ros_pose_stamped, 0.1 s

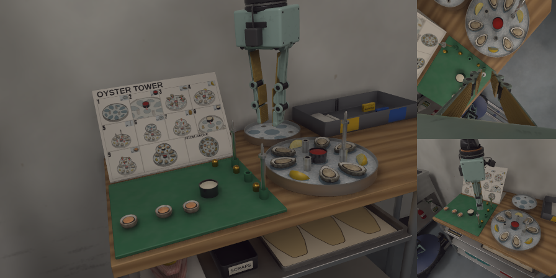R 758 307 237, 2 1 -100, 50 -86 0, 30. Base. Camera 400 -397 505, 25 89 -38, 95 -31 -9
pose: {position: {x: 0.7581, y: 0.3066, z: 0.2368}, orientation: {x: -0.965, y: -0.261, z: -0.011, w: 0.001}}
gripper: {position: 0.0296}
base: {forward: 0.0000, left: 0.0000, turn_left: 0.000}

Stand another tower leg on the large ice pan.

pose: {position: {x: 0.7330, y: 0.3019, z: 0.2138}, orientation: {x: -0.965, y: -0.261, z: 0.001, w: 0.001}}
base: {forward: 0.0000, left: 0.0001, turn_left: 0.000}
